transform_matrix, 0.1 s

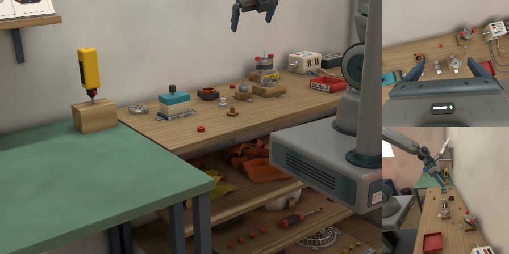R 499 33 1045, 54 -18 -82, -13 -98 14, 110. Camera -677 889 1252, 83 -44 -35, -48 -87 -4
matrix: 0.833 -0.127 0.539 0.499 -0.031 -0.982 -0.184 0.033 0.553 0.137 -0.822 1.045; gripper: 0.110

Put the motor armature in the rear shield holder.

matrix: 0.902 -0.061 0.428 0.498 -0.026 -0.996 -0.088 0.050 0.431 0.069 -0.900 0.987
